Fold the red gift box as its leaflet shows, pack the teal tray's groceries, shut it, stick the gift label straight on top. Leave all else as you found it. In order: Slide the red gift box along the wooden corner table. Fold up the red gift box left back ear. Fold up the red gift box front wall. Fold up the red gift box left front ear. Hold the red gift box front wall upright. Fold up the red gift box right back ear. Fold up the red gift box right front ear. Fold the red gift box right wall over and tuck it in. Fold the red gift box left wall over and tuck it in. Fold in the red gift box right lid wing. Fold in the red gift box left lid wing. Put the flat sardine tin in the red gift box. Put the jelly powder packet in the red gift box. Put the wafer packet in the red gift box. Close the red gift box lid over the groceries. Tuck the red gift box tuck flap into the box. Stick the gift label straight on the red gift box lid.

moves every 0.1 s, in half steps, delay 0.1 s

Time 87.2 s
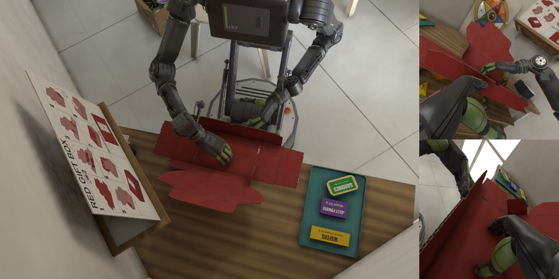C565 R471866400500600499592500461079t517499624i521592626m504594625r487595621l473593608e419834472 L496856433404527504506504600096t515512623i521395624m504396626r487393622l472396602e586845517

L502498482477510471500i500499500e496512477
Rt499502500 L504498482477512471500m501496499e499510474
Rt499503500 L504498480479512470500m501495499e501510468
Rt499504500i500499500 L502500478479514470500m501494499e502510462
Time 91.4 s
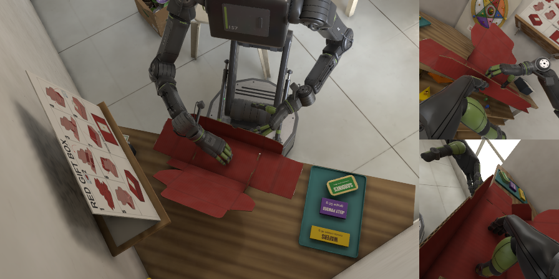C565 R471866399500600499592500461078t514500624i521593626m503594625r487595621l473593608e419834472 L506856428403519516515494599096t515512623i521394624m504394625r487392621l472397603e596844509

L535512514513498509500
L539510510509498507500
L544510503506498503500
L559508494504496496500
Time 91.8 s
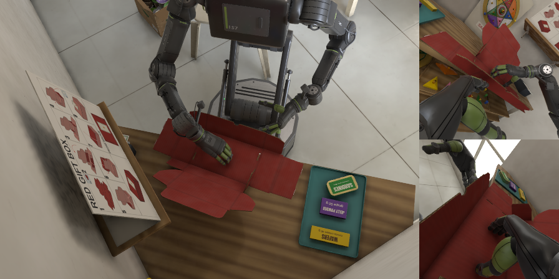C565 R471866399500600499592500461078t513500624i521593626m502594625r487595621l473593608e419834472 L515858430402512515514487598096t515512623i521394624m504394625r487393622l472397603e599840514

L576504488503492492500
L582502483499486486500
L575500480496484479500
L544498486497488486500
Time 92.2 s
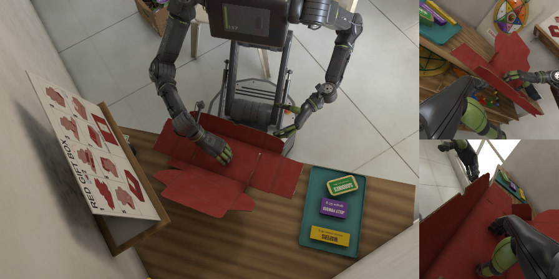C565 R471866399500600499592500461078t513500624i521593626m502594625r487595621l473593608e419834472 L532859426403522506503486599096t515512623i521394624m504394625r487393622l472397603e605834517

L513498493
hold
hold
hold
hold
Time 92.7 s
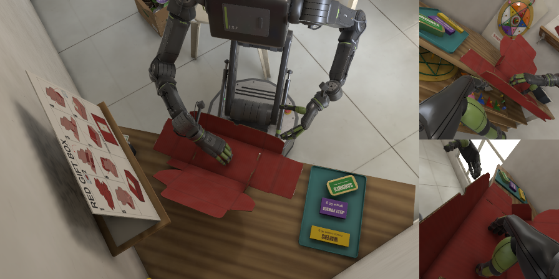C565 R471866399500600499592500461079t513500624i521593626m502594625r487595621l473593608e419834472 L534859425403524504501486599096t515512623i521394624m504394625r487393622l472397603e606833517

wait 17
L491486473500502500500
L482472446500506500500
L477466433500510498500
L477468435500514496500
